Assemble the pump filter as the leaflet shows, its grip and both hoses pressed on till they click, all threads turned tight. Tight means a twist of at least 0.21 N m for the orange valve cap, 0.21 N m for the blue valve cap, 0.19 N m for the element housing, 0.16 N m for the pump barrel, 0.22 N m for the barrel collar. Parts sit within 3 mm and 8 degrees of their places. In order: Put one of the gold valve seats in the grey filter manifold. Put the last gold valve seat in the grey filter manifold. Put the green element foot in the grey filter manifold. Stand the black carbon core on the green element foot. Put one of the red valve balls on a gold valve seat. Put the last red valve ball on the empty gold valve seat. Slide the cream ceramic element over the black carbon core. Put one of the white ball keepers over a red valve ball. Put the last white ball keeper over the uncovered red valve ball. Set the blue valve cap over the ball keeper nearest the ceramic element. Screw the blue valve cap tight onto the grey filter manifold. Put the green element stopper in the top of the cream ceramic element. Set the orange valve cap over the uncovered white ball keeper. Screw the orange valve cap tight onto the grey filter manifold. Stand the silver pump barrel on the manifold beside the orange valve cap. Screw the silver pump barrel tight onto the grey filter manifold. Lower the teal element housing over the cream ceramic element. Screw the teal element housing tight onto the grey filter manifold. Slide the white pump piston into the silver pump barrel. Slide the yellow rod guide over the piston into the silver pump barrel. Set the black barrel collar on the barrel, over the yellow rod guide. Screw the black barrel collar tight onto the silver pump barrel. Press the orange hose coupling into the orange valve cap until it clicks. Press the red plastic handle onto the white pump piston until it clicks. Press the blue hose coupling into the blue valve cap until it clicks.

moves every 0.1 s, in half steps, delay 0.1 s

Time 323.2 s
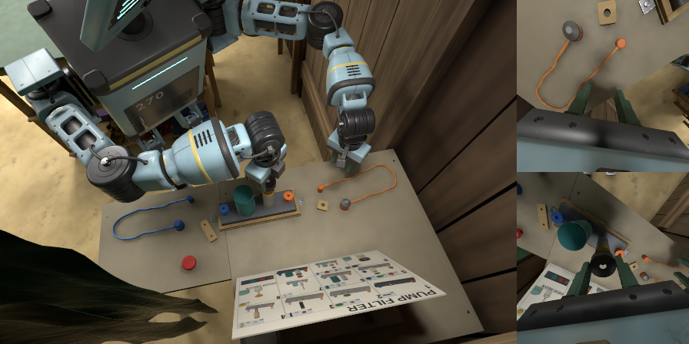C561 R495683337501600500557500582044e420634319 L553709364500600500422500563044e538639437

R500538500
R500528500
R500514500
hold
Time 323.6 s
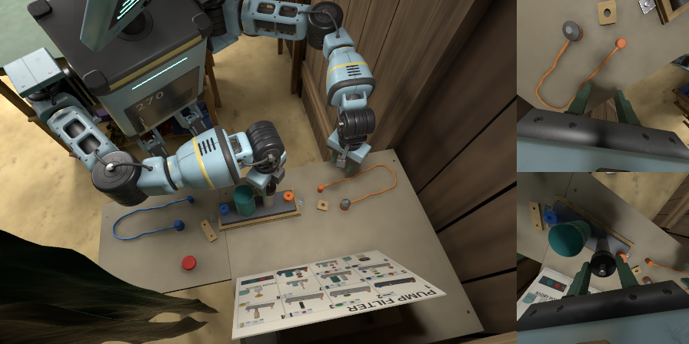C561 R495690337501600500557500582044e419639319 L553709364500600500422500563044e538639437

hold
R500500500
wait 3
R502502499504500505500
R500506497506500508500
R500508500505500506500
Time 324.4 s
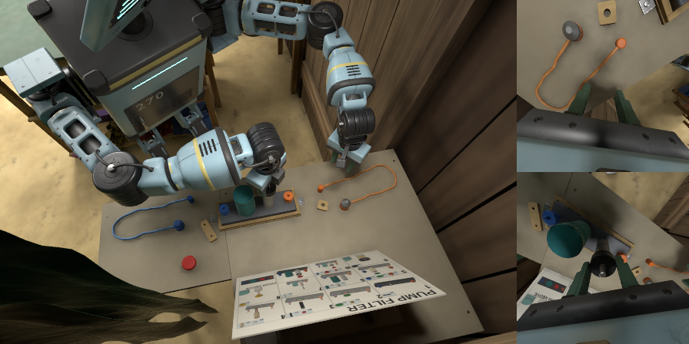C561 R495691337499600501557499582044e420639319 L553709364500600500422500563044e538639437

R500506500
hold
R498502501
R498502501497500500500
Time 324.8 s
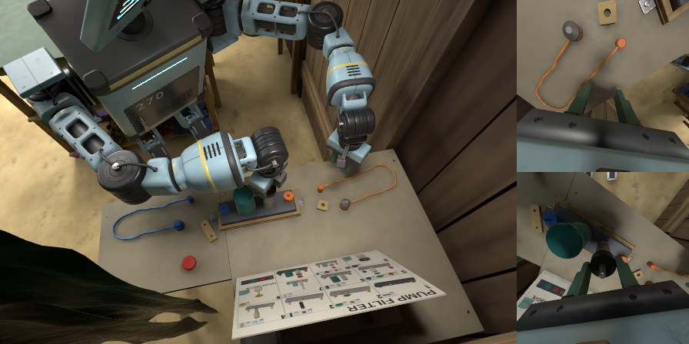C561 R495692337497600503557499582044e421640320 L553709364500600500422500563044e538639437

R498502501496500498500
R500502500496500495500
R500502500498500494500
R500504500498500497500
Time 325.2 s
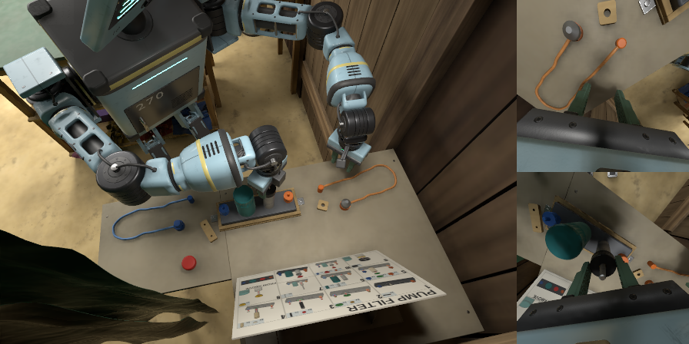C561 R495693337498600501557500582044e420640319 L553709364500600500422500563044e538639437

R500504500499500498500
hold
hold
R500502500498548501500e501494502
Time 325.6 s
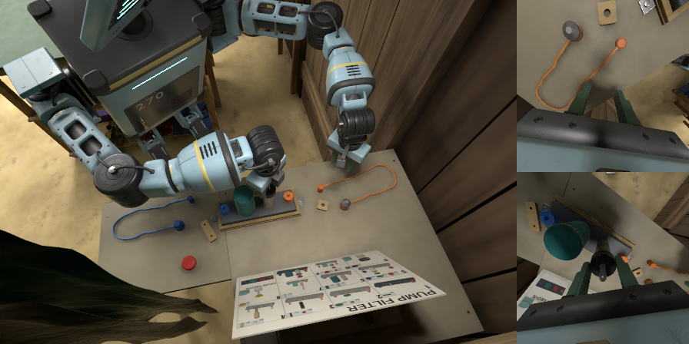C561 R495693337500600501557499582044e419641318 L553709364500600500422500563044e538639437

R500502500497598500500
R500502500499618498500
R500502500500620500500e501500502
R500502500500618500500
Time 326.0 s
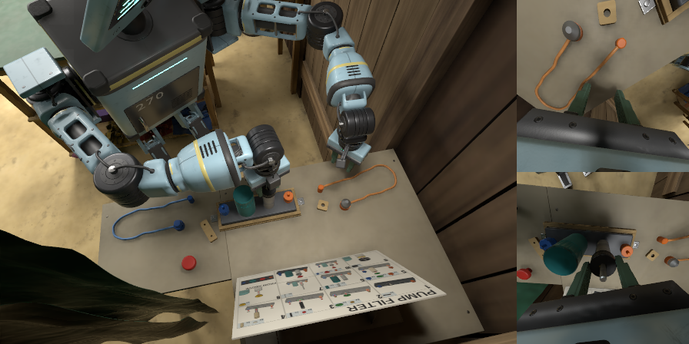C561 R495693337501600500593499538044e419640318 L553709364500600500422500563044e538639437

R500502500500618500500
R500502500500618500500e504500502
R500502500500620500500
R500502500499620498500
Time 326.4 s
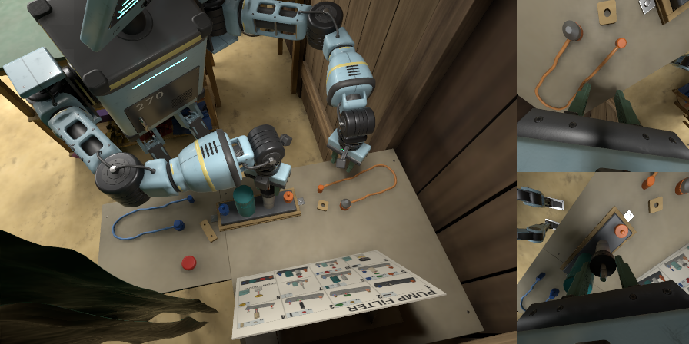C561 R495693337500600500588500452044e420640319 L553709364500600500422500563044e538639437

R500502500499618498500e500500500
R499502498499618498500
R499502498499618498500
R500502500499620498500e499502498
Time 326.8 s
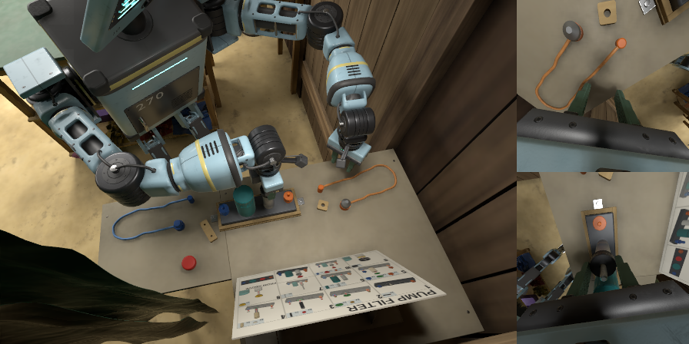C561 R495693337500600500519500402044e420641319 L553709364500600500422500563044e538639437

R500502500499618498500
R498502501499618498500
R498502501500618500500e500500500
R500502500500618500500
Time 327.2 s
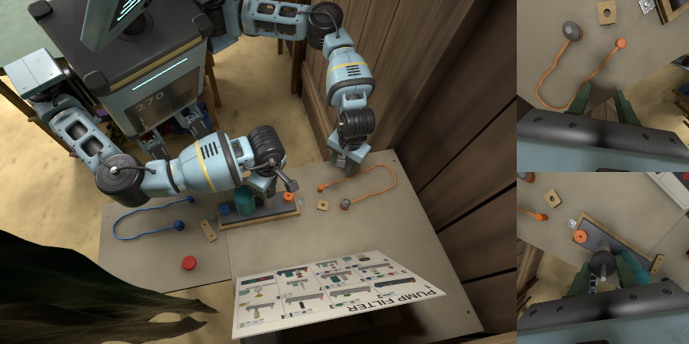C561 R495693337500600500436500423044e420642319 L553709364500600500422500563044e538639437

R498502501500618500500
R498502501500618500500e500502500
R498502501500618500500
R498502501500618500500
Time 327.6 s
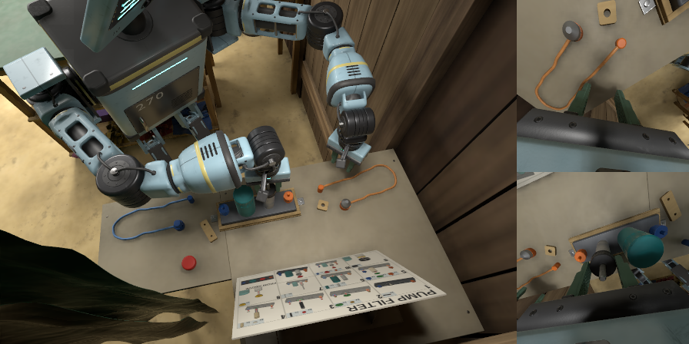C561 R495693337500600500400500501044e420642319 L553709364500600500422500563044e538639437

R500502500500612500510e500502500
R500502500500570500509
R501502502500516500500
R501500502500454500500
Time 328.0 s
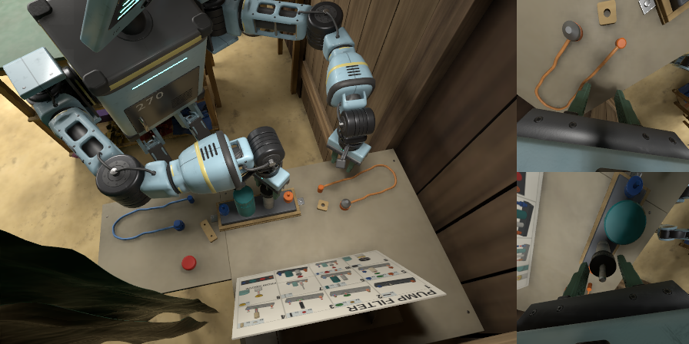C561 R495694337500600501427499568053e420642319 L553709364500600500422500563044e538639437

R500500500500406500500
R500500500500384500500
R500498500500380500500e499492498
R500500500500382500500
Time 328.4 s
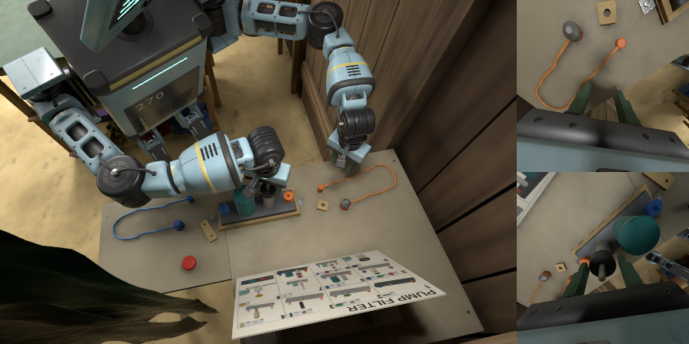C561 R495694337500600501402500518053e420643319 L553709364500600500422500563044e538639437

R500500500498382501500
R500500500498380501500e501496502
R500500500501380502500
R499500498501382502500
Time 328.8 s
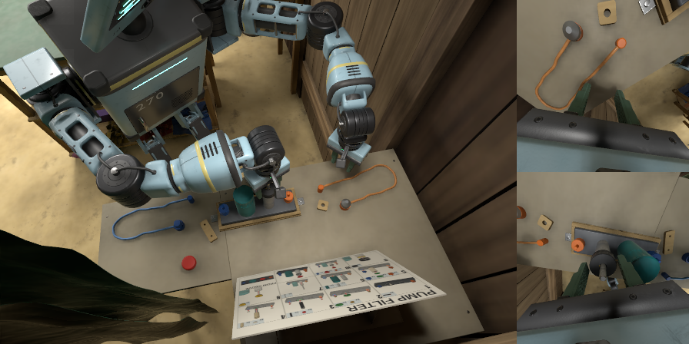C561 R495694337500600500424500435053e420641319 L553709364500600500422500563044e538639437

R500502500501382502500e500496500
R500500500500382500500
R500498500498380501500
R500500500498380501500
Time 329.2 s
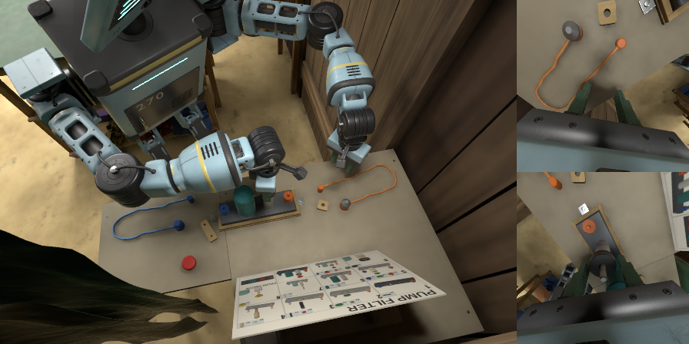C561 R495694337500600500502500400053e420641319 L553709364500600500422500563044e538639437

R500500500500382500500e499494498
R500500500501382502500
R502500499500382500500
R501500502500382500500
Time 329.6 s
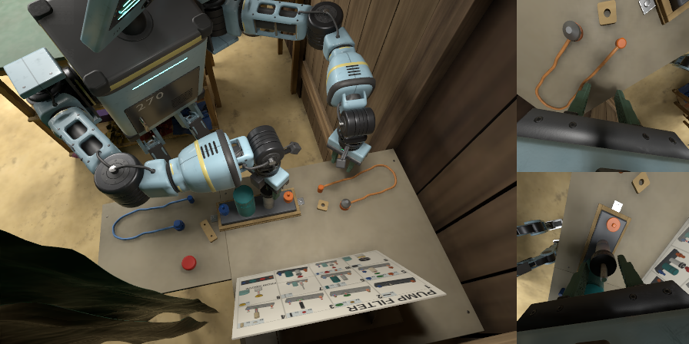C561 R495694337500600500579500439053e420640319 L553709364500600500422500563044e538639437

R500500500500380500500e499494498
R500500500498380501500
R500500500500382500500
R500500500501382502500
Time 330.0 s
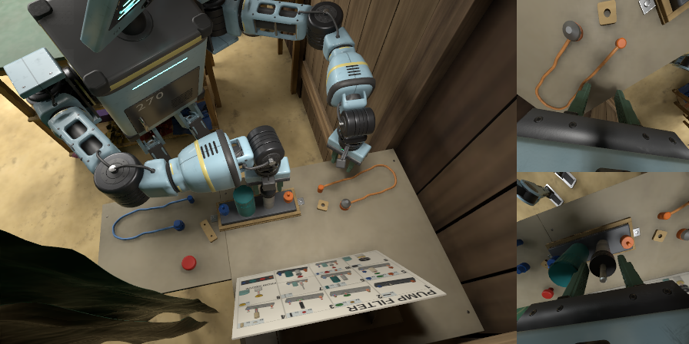C561 R495694337500600500597500523053e420640319 L553709364500600500422500563044e538639437

R499500498500382500500e502496499
R500500500500382500500
R500500500500390500483
R500500500500432500500
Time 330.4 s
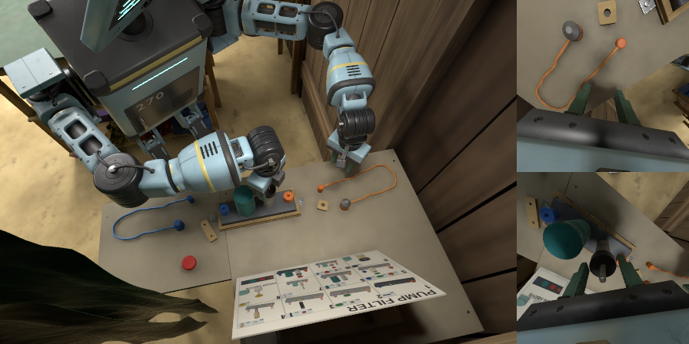C561 R495694337501600500544500590053e419640318 L553709364500600500422500563044e538639437

R500500500500476500500
hold
hold
R500500500500550500500e500494500
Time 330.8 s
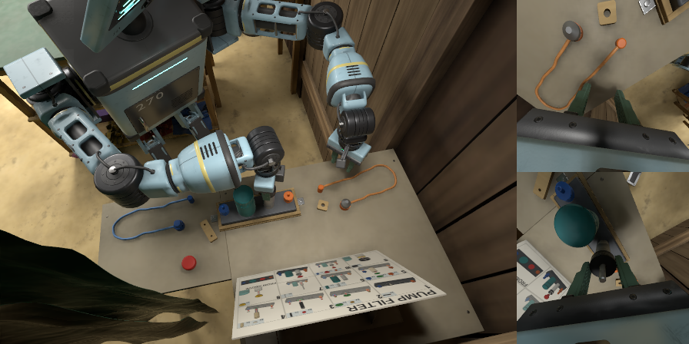C561 R495694337500600500515500599044e419641318 L553709364500600500422500563044e538639437

R500500500500600500500
R500500500500618500500
R500500500500618500500e501498502
R500500500499618498500
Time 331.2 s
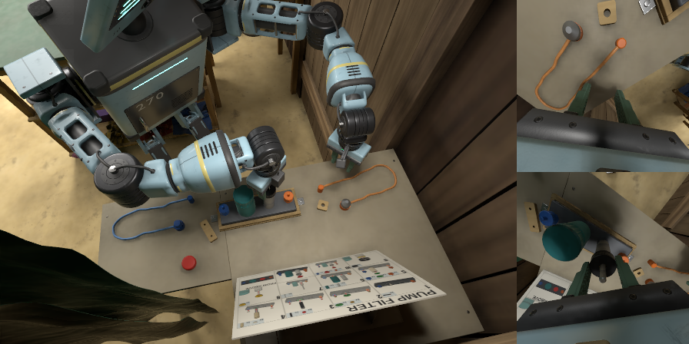C561 R495694337500600500567500574044e420641319 L553709364500600500422500563044e538639437

R500500500499618498500
R500500500500620500500e500500500
R500500500500620500500
R500500500499618498500
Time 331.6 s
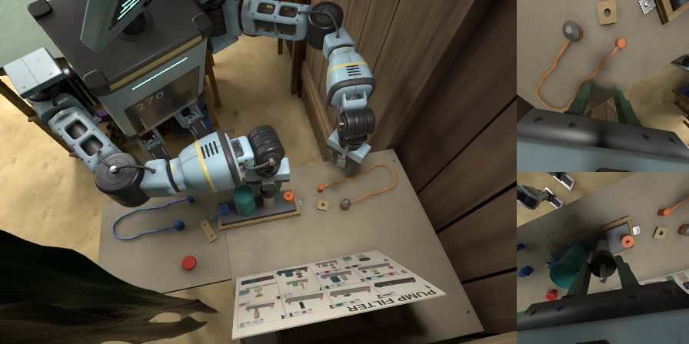C561 R495694337500600500600500495044e420640319 L553709364500600500422500563044e538639437

R500500500499618498500e497500500
R500500500499618498500
R500500500499620498500
R500500500499620498500e499500498
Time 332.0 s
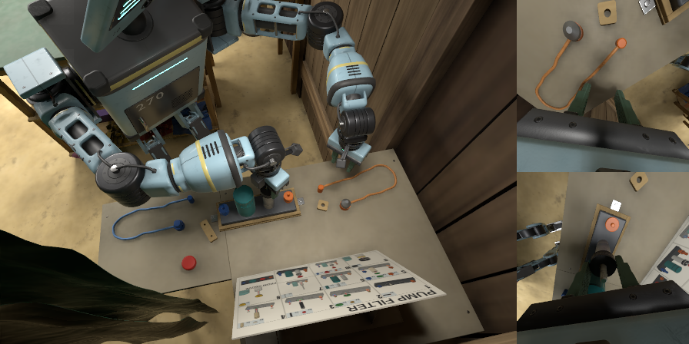C561 R495694337499600500560501420044e420641319 L553709364500600500422500563044e538639437

R500500500499618498500
R499500498499618498500
R499500498499620498500e499500498
R500500500497620500500
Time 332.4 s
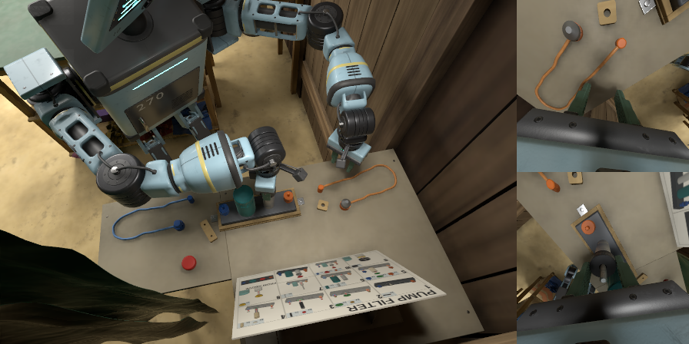C561 R495694337500600501476501403044e420642319 L553709364500600500422500563044e538639437

R498500501497618500500
R498500501497618500500e500500500
R500500500500618500500
R500500500500620500500
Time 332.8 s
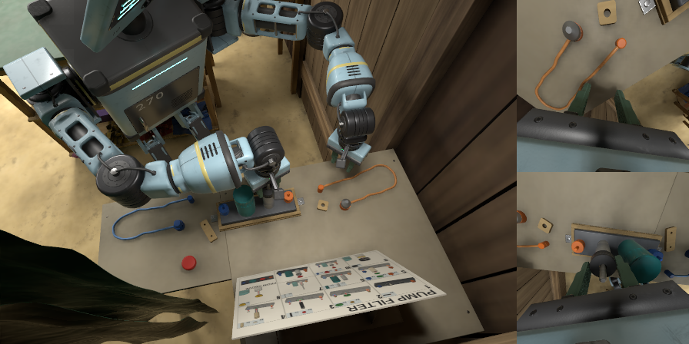C561 R495694337500600500409500458044e420642319 L553709364500600500422500563044e538639437

R500500500500620500500e501500502
R498500501500618500500
R498500501500610500510
R500500500500570500509
